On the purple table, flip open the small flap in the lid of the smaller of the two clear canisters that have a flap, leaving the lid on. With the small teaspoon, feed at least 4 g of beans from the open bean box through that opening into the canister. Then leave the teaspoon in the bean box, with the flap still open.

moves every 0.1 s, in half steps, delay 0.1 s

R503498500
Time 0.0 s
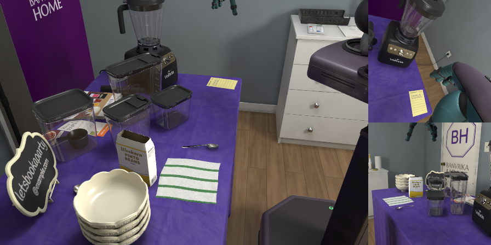C535 R537577556500600500445500584096t515488623i521606624m504606625r487607622l472604602e621480496

R503502500
R503514500e500516500
R504530498e501532499
R506548500e500548500
R506560500e497554500
R504562501e496556502
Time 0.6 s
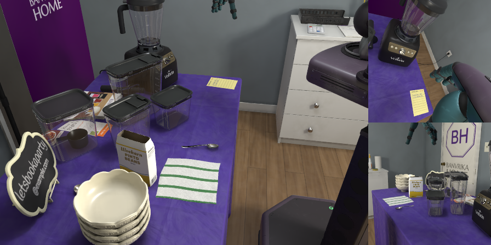C535 R537582556500600500445500584096t515488623i521606624m504606625r487607622l472604602e620485496

R503560500e496556502
R503554500e500554500
R504552498e500554500
R504552498e500554500
R504550498e500554500
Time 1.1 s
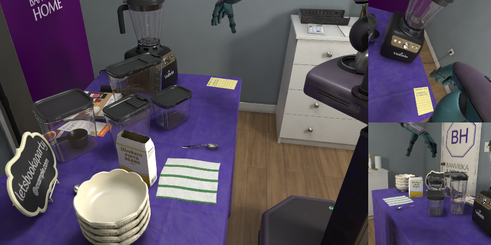C535 R537595556500600500445500584096t515488623i521606624m504606625r487607622l472604602e620497496

R503552500e500554500
R503548500e501554499
R503540500e507552498
R503524500e507538498
hold
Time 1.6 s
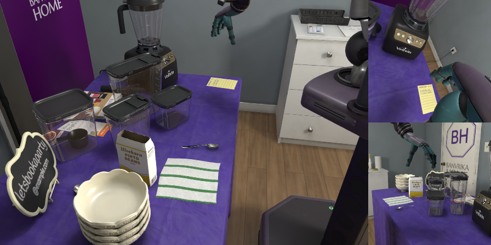C535 R537606556500600500445500584096t515488623i521606624m504606625r487607622l472604602e620508496

hold
hold
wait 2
R504500498
Rm500498500
Ri498500500m500481499r500489501l500498501
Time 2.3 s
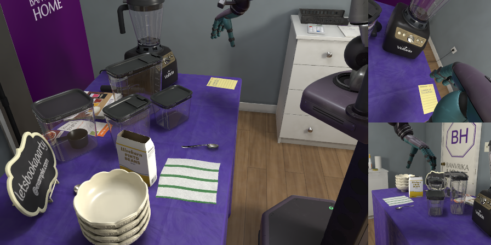C535 R537607556500600500445500584096t515488623i521606624m504606625r487607622l472604602e621510496

Ri496500500m500456485r500458494l502476507
Ri495500500m502445462r502437467l506446496
Rm502460457r503451448l507440468
Ri498500500m502484470l505463455
Rm501496488l501490466
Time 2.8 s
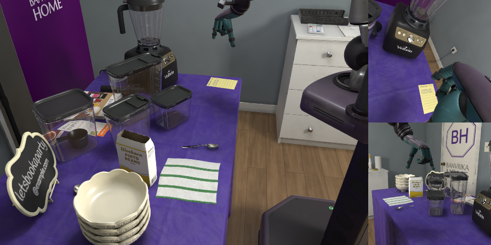C535 R537607556500600500445500584072t515488623i516604624m506545585r490540580l478541585e621510496

Rm500499494l500500486
Rt500501500i500499500m500500495r500500495l500501494
R494500495501494501500t500512501i500489501
R479504484503486500500t500515501i500487501
R456512465506470500500t500513499i500485495
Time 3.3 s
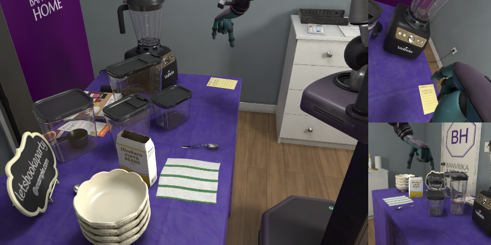C535 R536607555500600500444500583061t515495624i515598625m506544574r490540567l479539560e621510496

R429520447510452498500t500511493i500486487
R410524432513438498500t501513484i501487483
R400526426513432498500t501510485i501490489
R400526423513432498500t501510489i501490495
R398526425514432499500t501511496
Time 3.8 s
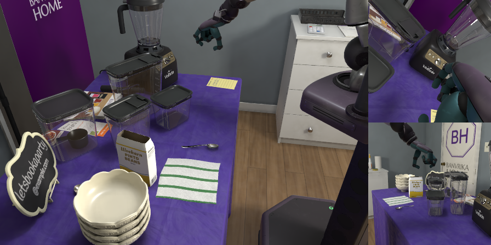C535 R519612544501600508417496556029t517516609i516575608m506544574r490540566l479539560e614513499

R400526423514432499500t500507499i500495500
R398528425514430499500t500502500i501496500
R398526425513430498500
R398526425511430499500t500500499i500498500
R398526425511430499500t500503500
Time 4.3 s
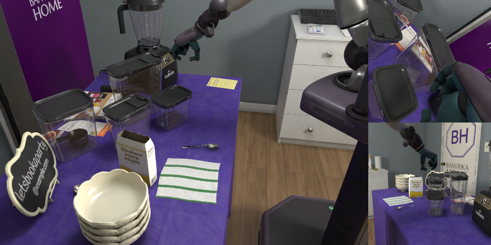C535 R497618528496598518400495507018t517523607i518567608m506544574r490540566l479539560e603520509

R398526425513432501500t501504500
R400526426514432499500t500501500i500497499
R398526425514430499500t500504498i501493497m500500498r500500498l500500498
R400526426513430498500t500501499i500498499m500499500r500500499l500500499
R401526427511432499500t500501500i499502501m500500501r500500501
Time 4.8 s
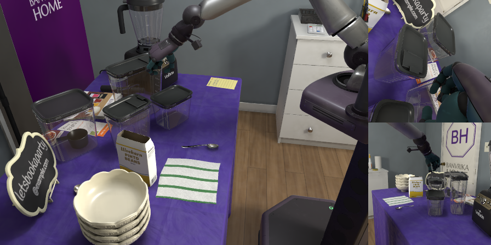C535 R474624512488596523410499457011t517527605i518563606m506544573r490540565l478539559e587537524

R415522436511440499500i499504502r500500501l501500501
R437518451508454500500
R462510468506470500500i500501500
R484504485
hold
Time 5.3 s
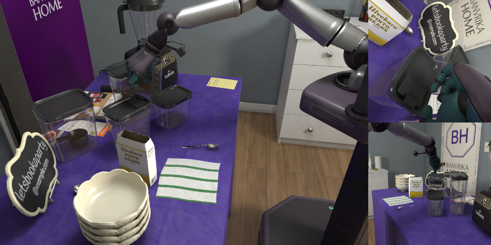C535 R458628501480595524431504428013t517528606i517567608m506544574r490540566l479539559e571559526

hold
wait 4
R504496498
R506494497
hold
hold
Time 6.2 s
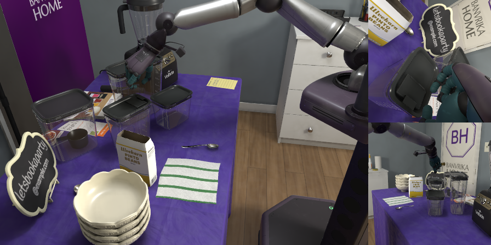C535 R458628501480595524432504427013t517528606i517567608m506544574r490540566l479539559e571560526

R503498500
hold
R503500500
R503506500
R503516503
R502532504
R502544507
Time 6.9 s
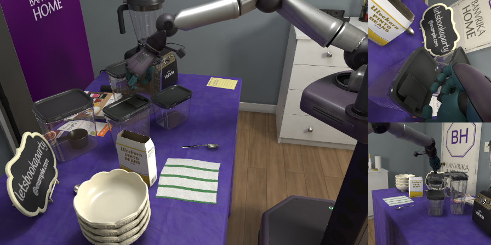C535 R458630501480595524432504427013t517528606i517567608m506544574r490540566l479539559e571561526

R500550506e492536512
R500548506e491536510
R502540504e493528507
R503530503
R504520498
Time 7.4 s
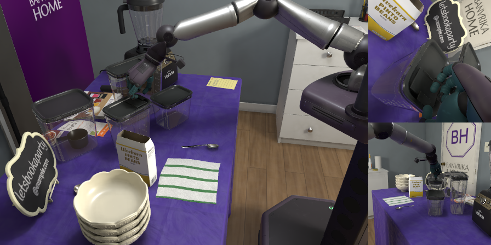C535 R457639502480595524432504427013t517528606i517567608m506544574r490540566l479539559e569566528

R504512498
hold
hold
R501502499500498500500
R501500499
hold
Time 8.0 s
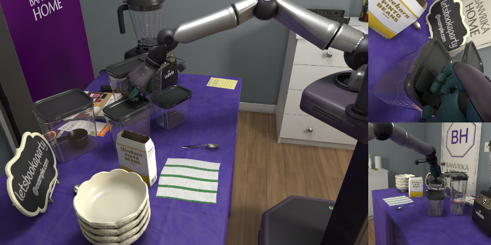C535 R458642502480595524432504427013t517527606i517567607m506544574r490540566l479539559e569567528

Rt501500501
Rt500500501
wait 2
Ri500496501
hold
Ri501496500
Rt500501499i501495500
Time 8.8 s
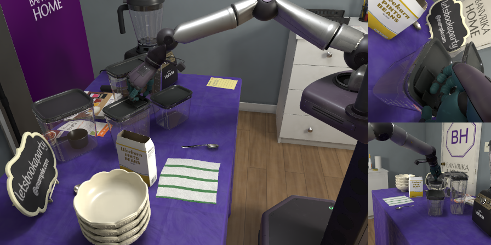C535 R457642502480595523432503427012t517526607i518564607m506544574r490540566l479539559e569568528

hold
Ri500496500
hold
Rt501509497i501495498m500500499r500501499l500500499
Rt501516493i502488493m500500497r500500497l500500497
Rt502522489i504483489
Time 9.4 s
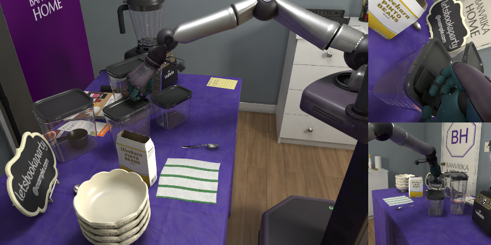C535 R458642502480595523432503427009t518527607i518560608m506544574r490540566l479539559e569568528

Rm500500497r500500497l501500497
Rm500500497r500500497
Ri504481488m500500497r500500497l501501498
Rm500500497r500500497l500500498
hold
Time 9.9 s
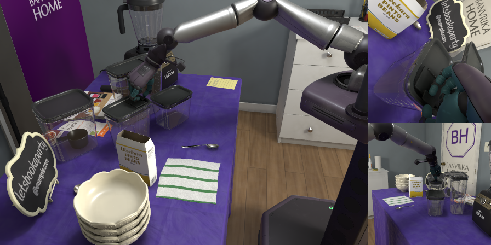C535 R458641502480595524432504427009t517529608i518561608m506544569r491540561l479540555e569568528

Rm500500497r500500497l500500498
hold
Rm500500497r499501498l500501498
hold
R503500497504500498500
R503498497507500495500m500501499r500502499l500501499
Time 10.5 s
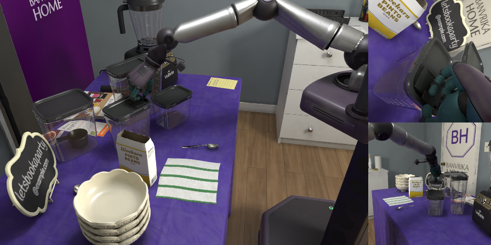C535 R458641503480595524432504427009t518529608i519561608m506544564r490540557l479540552e569568528

R501494496512500489500
R501492496518500484500
R500488494523500480500
R500486494524500479500
R498484496524500479500t500519487i503485491r500501499
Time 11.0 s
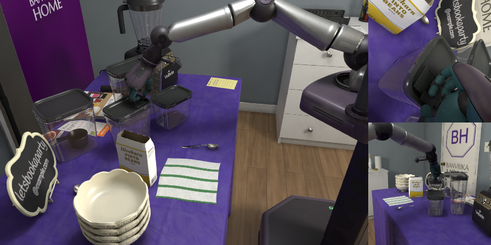C535 R457640502489593534433518428009t519528610i519559607m506545563r490542556l478541551e565567521

R498484496526500477500m500501499l500501500
R497486494526500477500t500510495i501493498
R498486493524500479500t500509497i501492498
R500490494519500482500t499498504i499501505m500498512r500497510l501497509
Rt499499503
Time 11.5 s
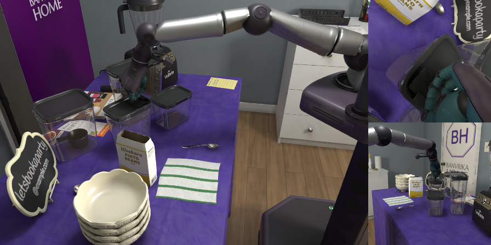C535 R457638502504587550438541433000t518540604i521550605m506545563r490543556l478542551e558573506

Rt500502501i499501502
Rt500505500r500500503
Rt501506497i501495497m500501500r500501500
Rt501504498i501495498m500500497r500500497l501500497
Rt500501498i500497498m500500498r500500498l501500498
R506498500497500503500t500496501i499504500l500500499
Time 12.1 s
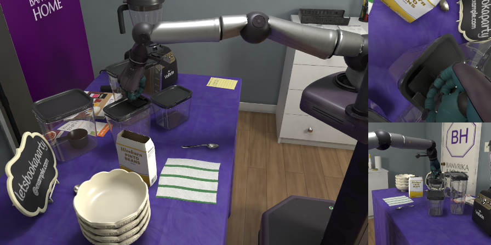C535 R457637502507585553440545434000t518540606i519551607m506544573r490540565l479539559e556577499

R507498501493500505500t500490500i499512500m500500502r500500502l500500502
R507496504488500508500t500488500i498515500
R507496504482502511500t500491501
R507498504478502512500t500496500
R507500501477502514500r500500501
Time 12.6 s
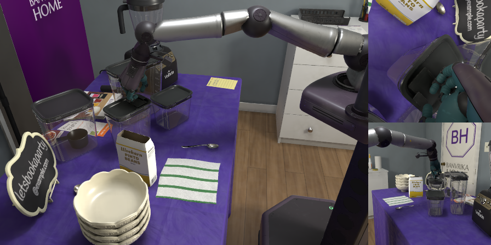C535 R457637502504588548438539432011t517528607i518565607m507543574r490540565l479539559e558573505

R507500501475502515500
R507500501474502517500
R509502505473502518500
R509504505473500518500
R509508505474500517500
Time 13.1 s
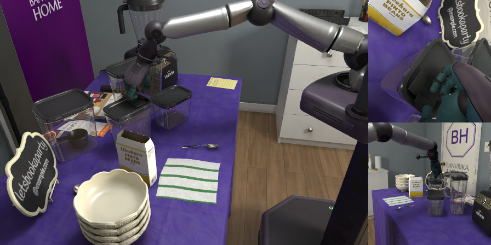C535 R457638502494595531434519428013t518528607i517567607m507544574r490540566l479539559e563568518

R506512503478500512500
R504518501
R503520500
R504516498499500501500
R503510500
